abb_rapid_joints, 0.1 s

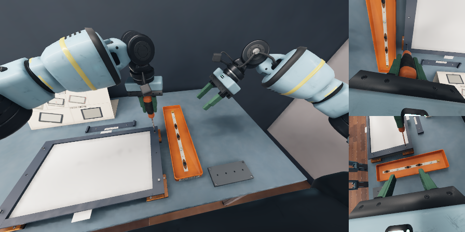R joints 106 53 -68 96 -64 77 133, 521 -190 214, 1 65 -76, 100 0 1, 62. L joints 123 11 -86 78 97 -97 -120, 530 18 199, 0 -1 -100, 13 99 -1, 29. Torso joints 430. Base. Head -10 45. Camera 181 -15 493, 70 -13 -70, -18 -98 0
T_ROB_R: MoveAbsJ [105.8,52.8,-68.5,96.2,-64.3,77.4,132.6], vmax, fine, tool0;
T_ROB_R: g_MoveTo 61.6;
T_ROB_L: MoveAbsJ [122.6,11.4,-86.3,77.8,97.4,-96.7,-120.5], vmax, fine, tool0;
T_ROB_L: g_MoveTo 29.1;
Set_torso [430.3];
Set_base [0.0,0.0,0.0];
Set_head [-10.2,44.7];

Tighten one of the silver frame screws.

T_ROB_L: MoveAbsJ [123.1,11.4,-85.6,77.5,97.6,-97.6,-117.1], vmax, fine, tool0;
T_ROB_L: g_MoveTo 0.3;
Set_base [0.0,0.1,0.0];
